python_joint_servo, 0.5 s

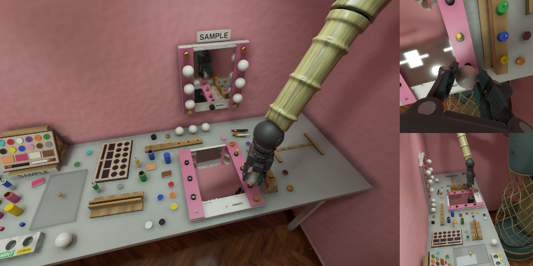R joints 117 28 17 130 67 30 145, 498 -228 915, 0 0 -100, -73 -68 0, 44. Torso joints 845. Camera 255 126 1541, 62 -32 -72, -46 -89 0
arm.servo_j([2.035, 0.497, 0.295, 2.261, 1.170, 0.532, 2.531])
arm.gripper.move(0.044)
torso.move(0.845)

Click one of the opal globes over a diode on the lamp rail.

arm.servo_j([2.020, 0.506, 0.293, 2.254, 1.150, 0.534, 2.536])
arm.gripper.move(0.035)
